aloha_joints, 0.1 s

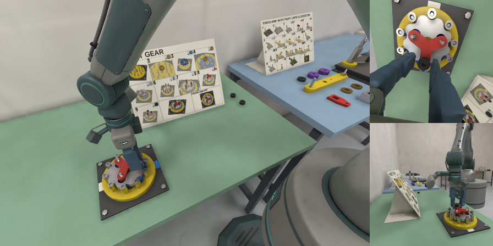R joints -32 41 98 0 41 144, 518 301 79, 0 0 -100, 93 -38 0, 36. Torso joints 230. Camera 175 368 499, 57 -45 -69, -65 -76 -4
[-0.554, 0.714, 1.717, -0.004, 0.710, 2.513, 0.41, 0.230]

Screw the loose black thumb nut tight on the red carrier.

[-0.565, 0.724, 1.697, -0.006, 0.719, 2.020, 0.40, 0.230]
